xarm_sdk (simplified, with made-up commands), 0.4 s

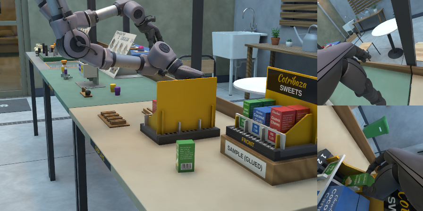R 521 -446 116, -7 -51 -85, 95 -30 10, 15, tips 14 25 124, 22 66 125, 5 45 63, -12 43 56, -28 40 51. L 687 98 252, 23 -4 -97, -83 -54 -17, 96, tips 15 12 123, 26 -105 124, 5 -106 125, -16 -106 122, -40 -102 103. Base. Camera -365 -1534 460, 53 81 -25, 84 -55 1
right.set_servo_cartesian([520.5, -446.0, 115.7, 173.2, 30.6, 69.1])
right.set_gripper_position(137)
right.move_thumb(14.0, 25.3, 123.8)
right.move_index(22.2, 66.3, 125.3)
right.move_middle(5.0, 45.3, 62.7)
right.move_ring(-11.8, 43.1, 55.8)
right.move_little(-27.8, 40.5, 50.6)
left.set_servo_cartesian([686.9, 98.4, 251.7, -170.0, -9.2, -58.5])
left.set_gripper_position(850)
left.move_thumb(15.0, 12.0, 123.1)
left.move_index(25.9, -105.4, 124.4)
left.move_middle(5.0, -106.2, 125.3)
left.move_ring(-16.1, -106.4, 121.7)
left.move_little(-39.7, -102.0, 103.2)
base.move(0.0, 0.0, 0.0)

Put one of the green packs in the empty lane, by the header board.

right.set_servo_cartesian([520.3, -445.7, 120.4, 172.6, 30.1, 67.8])
right.set_gripper_position(4)
right.move_thumb(16.0, 35.5, 121.7)
right.move_index(21.2, 55.8, 122.4)
right.move_middle(5.0, 45.4, 62.7)
right.move_ring(-11.7, 43.2, 55.8)
right.move_little(-27.6, 40.6, 50.5)
left.set_servo_cartesian([686.8, 98.6, 251.7, -170.0, -9.2, -58.6])
